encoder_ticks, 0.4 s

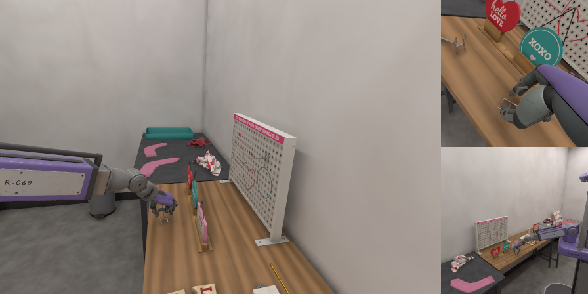R joints -11 71 20 3 -32 11, 627 138 37, 1 16 -99, 100 2 1, 31, tips 21 30 122, 21 69 123, 4 83 123, -8 25 75, -17 29 66. Torso joints 694. Base. Camera 344 -616 567, 57 77 -29, 81 -58 6
1927,2856,20,2082,1679,2169,31,21,30,122,21,69,123,4,83,123,-8,25,75,-17,29,66,694,0,0,2048

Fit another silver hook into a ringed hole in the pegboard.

1841,2876,34,1729,1550,2508,31,21,30,122,21,68,123,4,83,123,-8,25,75,-17,29,66,694,0,0,2048
